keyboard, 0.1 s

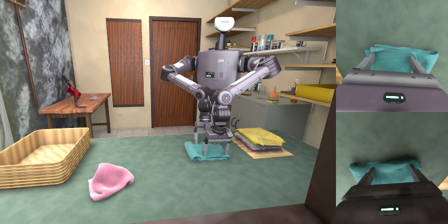R 215 428 894, 1 97 -24, 99 2 13, 96. L 239 427 771, -3 100 7, -99 -2 -14, 96. Base. Camera 453, 0 27 96, 100 0 0

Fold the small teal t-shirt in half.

R> a1 r8 i1 x4 L> a1 r7 x3
